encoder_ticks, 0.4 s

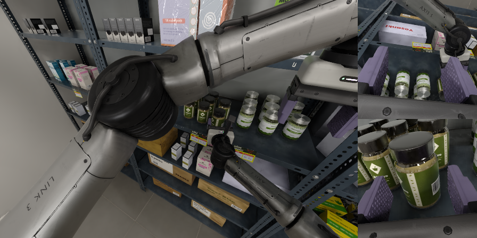R joints 79 2 -85 69 -11 -45 -91, 724 139 1280, 93 38 0, 38 -93 -1, 72. L joints 123 -2 -88 52 117 -109 -118, 530 -56 1507, 1 0 -100, -4 100 -1, 70. Torso joints 494. Base. Head 32 37. Camera 234 46 1658, 68 42 -60, 53 -85 0
2946,2067,1086,2838,1923,1535,1013,72,3449,2026,1042,2642,3379,804,703,70,494,0,0,2048,2410,2468

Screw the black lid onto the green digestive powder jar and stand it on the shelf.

2943,2167,1087,3094,1951,1382,976,72,3449,2026,1042,2642,3379,803,702,70,494,0,0,2048,2410,2468
